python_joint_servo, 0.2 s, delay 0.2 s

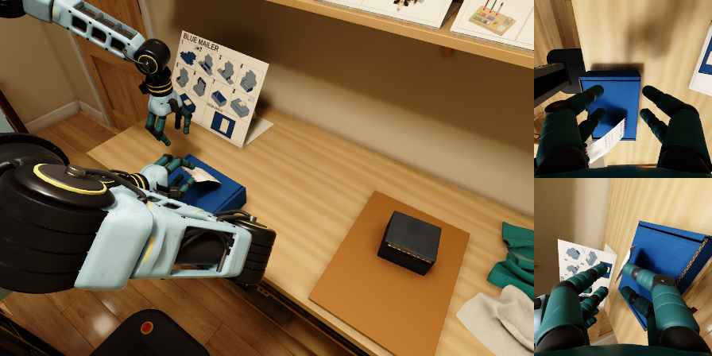R joints 43 22 -102 121 -22 -101 -98, 384 -8 169, 87 1 -50, -48 -25 -84, 19, tips 18 -28 131, 19 8 132, -19 4 130, -19 -30 131. L joints 106 29 -127 97 -78 60 58, 476 133 184, 0 0 -100, 100 -4 0, 50, tips 18 33 131, 19 -33 131, -19 -33 131, -19 33 131. Torso joints 811. Base. Camera 50 -493 743, 57 40 -72, 58 -81 2
right.servo_j([0.747, 0.378, -1.774, 2.108, -0.384, -1.767, -1.710])
right.gripper.move(0.019)
right.move_thumb(0.018, -0.028, 0.131)
right.move_index(0.019, 0.008, 0.132)
right.move_middle(-0.019, 0.004, 0.130)
right.move_ring(-0.019, -0.030, 0.131)
left.servo_j([1.849, 0.509, -2.217, 1.693, -1.363, 1.045, 1.005])
left.gripper.move(0.050)
left.move_thumb(0.018, 0.033, 0.131)
left.move_index(0.019, -0.033, 0.131)
left.move_middle(-0.019, -0.033, 0.131)
left.move_ring(-0.019, 0.033, 0.131)
torso.move(0.811)
base.move(0.000, 0.000, 0.000)

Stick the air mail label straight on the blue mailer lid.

right.servo_j([0.727, 0.339, -1.783, 1.962, -0.395, -1.679, -1.668])
right.move_index(0.019, 0.007, 0.132)
left.servo_j([1.850, 0.509, -2.217, 1.695, -1.364, 1.045, 1.006])
